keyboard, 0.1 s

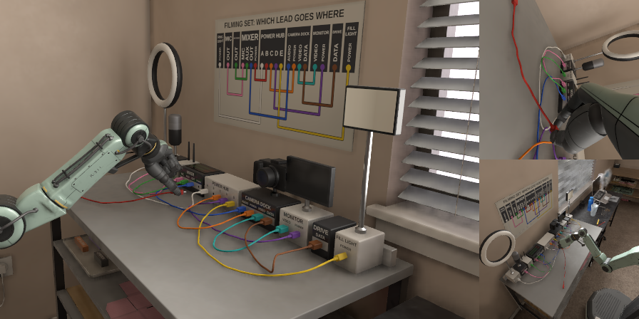R -172 341 1142, 53 83 18, -21 -8 97, 0, tips 19 43 149, 22 69 150, 8 54 76, -14 52 68. Base. Camera 1217, 1 22 98, 100 -3 0

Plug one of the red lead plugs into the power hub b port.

> d10 f2 w13 q4
